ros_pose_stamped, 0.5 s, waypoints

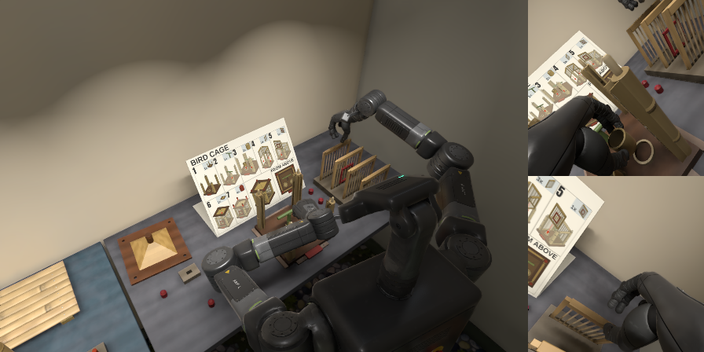R 670 -331 210, 0 -1 -100, 98 20 0, 21, tips 15 29 124, 24 65 125, 6 65 125, -10 40 66, -22 39 60. L 449 -73 93, 25 -4 -97, -95 18 -25, 27, tips 15 -25 124, 23 -68 126, 6 -68 125, -10 -42 56, -22 -42 51. Base. Camera -188 357 1013, 67 -29 -68, -42 -91 -2
right_pose: {position: {x: 0.6702, y: -0.3309, z: 0.2097}, orientation: {x: 0.633, y: 0.774, z: -0.004, w: 0.001}}
right_gripper: {position: 0.0213}
right_thumb: {thumb_x: 0.0153, thumb_y: 0.0285, thumb_z: 0.1240}
right_index: {index_x: 0.0237, index_y: 0.0648, index_z: 0.1251}
right_middle: {middle_x: 0.0064, middle_y: 0.0648, middle_z: 0.1252}
right_ring: {ring_x: -0.0099, ring_y: 0.0403, ring_z: 0.0662}
right_little: {little_x: -0.0217, little_y: 0.0393, little_z: 0.0598}
left_pose: {position: {x: 0.4492, y: -0.0730, z: 0.0934}, orientation: {x: -0.634, y: 0.763, z: -0.096, w: 0.083}}
left_gripper: {position: 0.0274}
left_thumb: {thumb_x: 0.0147, thumb_y: -0.0255, thumb_z: 0.1242}
left_index: {index_x: 0.0235, index_y: -0.0680, index_z: 0.1255}
left_middle: {middle_x: 0.0064, middle_y: -0.0678, middle_z: 0.1251}
left_ring: {ring_x: -0.0098, ring_y: -0.0423, ring_z: 0.0558}
left_little: {little_x: -0.0220, little_y: -0.0420, little_z: 0.0509}
base: {forward: 0.0000, left: 0.0000, turn_left: 0.000}

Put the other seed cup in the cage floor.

right_pose: {position: {x: 0.6700, y: -0.3306, z: 0.2102}, orientation: {x: 0.633, y: 0.774, z: -0.003, w: 0.002}}
right_gripper: {position: 0.0218}
right_thumb: {thumb_x: 0.0146, thumb_y: 0.0279, thumb_z: 0.1244}
right_index: {index_x: 0.0236, index_y: 0.0655, index_z: 0.1256}
right_middle: {middle_x: 0.0064, middle_y: 0.0650, middle_z: 0.1256}
right_ring: {ring_x: -0.0099, ring_y: 0.0403, ring_z: 0.0663}
right_little: {little_x: -0.0213, little_y: 0.0385, little_z: 0.0590}
left_pose: {position: {x: 0.4503, y: -0.0841, z: 0.0636}, orientation: {x: -0.638, y: 0.760, z: -0.096, w: 0.080}}
left_gripper: {position: 0.0128}
left_thumb: {thumb_x: 0.0162, thumb_y: -0.0398, thumb_z: 0.1212}
left_index: {index_x: 0.0225, index_y: -0.0613, index_z: 0.1241}
left_middle: {middle_x: 0.0062, middle_y: -0.0610, middle_z: 0.1224}
left_ring: {ring_x: -0.0099, ring_y: -0.0425, ring_z: 0.0557}
left_little: {little_x: -0.0217, little_y: -0.0420, little_z: 0.0508}
